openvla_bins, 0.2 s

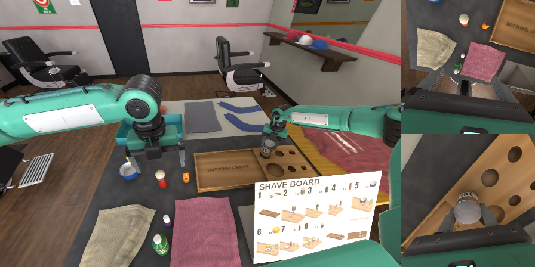R 372 65 834, 0 75 66, 87 32 -36, 55. L -112 89 432, 0 75 66, 98 -12 14, 110. Base. Head -11 41. Camera 702, 0 -75 -66

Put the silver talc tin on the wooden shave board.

127 131 127 128 128 128 104 128 128 128 128 128 128 255 128 128 128 128 128
